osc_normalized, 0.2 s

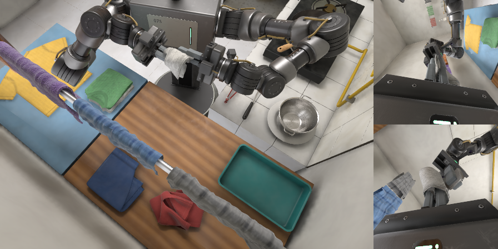R 436 94 1211, 39 92 0, -91 39 16, 4. L 395 106 1204, -26 -97 0, 45 -13 -88, 4. Base. Camera 841 224 1751, -37 -9 -93, -22 98 -1

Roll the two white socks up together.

[-0.002, 0.000, 0.001, -0.049, -0.110, 0.000, 1.00, -0.002, 0.000, -0.018, 0.000, 0.000, 0.000, 1.00, 0.000, 0.000, 0.000]
